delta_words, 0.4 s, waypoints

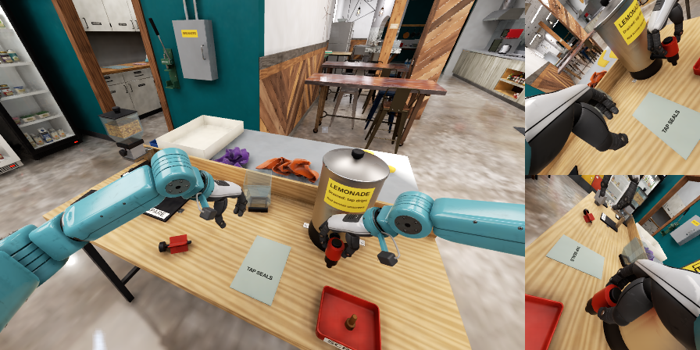R 197 474 329, 0 100 0, -71 0 70, 35, tips 15 22 124, 25 71 125, 6 72 125. L -85 401 372, -1 100 0, -61 0 -79, 40, tips 15 -19 124, 24 -74 125, 7 -74 125. Base. Camera 1410, 0 58 82, 100 0 0

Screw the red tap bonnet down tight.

R left 1 cw 33 close 15t502518496i499491498m500492497 L right 0 open 1t500500500i500500500m500499500 B500500500
